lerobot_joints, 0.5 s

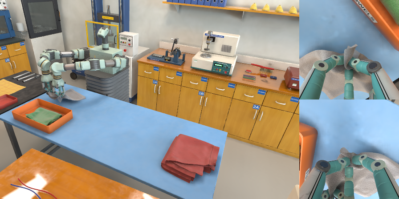R joints 98 31 -92 80 -120 111 21, 585 -183 95, 3 3 -100, -99 13 -3, 6, tips 0 -5 145, 11 9 146, -13 7 145. L joints 103 -4 -105 55 -101 98 9, 590 -60 91, 3 -4 -100, 95 -29 4, 8, tips 0 5 146, 11 -9 147, -14 -9 142. Torso joints 248. Base. Camera 1616 1232 940, -79 -36 -50, -45 89 5
{"right_j1.pos": 97.7, "right_j2.pos": 30.7, "right_j3.pos": -91.8, "right_j4.pos": 79.7, "right_j5.pos": -120.4, "right_j6.pos": 110.5, "right_j7.pos": 20.6, "right_grip.pos": 4, "right_thumb_x.pos": 0.0, "right_thumb_y.pos": -5.0, "right_thumb_z.pos": 144.6, "right_index_x.pos": 10.5, "right_index_y.pos": 8.7, "right_index_z.pos": 146.3, "right_middle_x.pos": -12.7, "right_middle_y.pos": 7.1, "right_middle_z.pos": 145.0, "left_j1.pos": 102.8, "left_j2.pos": -3.7, "left_j3.pos": -105.0, "left_j4.pos": 54.5, "left_j5.pos": -100.8, "left_j6.pos": 98.1, "left_j7.pos": 8.6, "left_grip.pos": 5, "left_thumb_x.pos": 0.0, "left_thumb_y.pos": 5.0, "left_thumb_z.pos": 146.0, "left_index_x.pos": 10.8, "left_index_y.pos": -8.8, "left_index_z.pos": 147.1, "left_middle_x.pos": -14.2, "left_middle_y.pos": -8.7, "left_middle_z.pos": 142.3, "t1.pos": 247.7, "forward.pos": 0.0, "left.pos": 0.0, "turn_left.pos": 0.0}

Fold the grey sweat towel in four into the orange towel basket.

{"right_j1.pos": 101.4, "right_j2.pos": 30.9, "right_j3.pos": -91.0, "right_j4.pos": 81.0, "right_j5.pos": -119.0, "right_j6.pos": 112.1, "right_j7.pos": 18.4, "right_grip.pos": 26, "right_thumb_x.pos": 0.0, "right_thumb_y.pos": 22.6, "right_thumb_z.pos": 123.1, "right_index_x.pos": -25.8, "right_index_y.pos": -14.7, "right_index_z.pos": 110.4, "right_middle_x.pos": 22.6, "right_middle_y.pos": -13.4, "right_middle_z.pos": 112.9, "left_j1.pos": 106.8, "left_j2.pos": -0.6, "left_j3.pos": -103.6, "left_j4.pos": 59.9, "left_j5.pos": -100.6, "left_j6.pos": 98.5, "left_j7.pos": 11.2, "left_grip.pos": 24, "left_thumb_x.pos": 0.0, "left_thumb_y.pos": -26.3, "left_thumb_z.pos": 121.4, "left_index_x.pos": -28.4, "left_index_y.pos": 16.4, "left_index_z.pos": 109.1, "left_middle_x.pos": 13.3, "left_middle_y.pos": 7.8, "left_middle_z.pos": 120.6, "t1.pos": 247.7, "forward.pos": 0.0, "left.pos": -0.1, "turn_left.pos": 0.0}
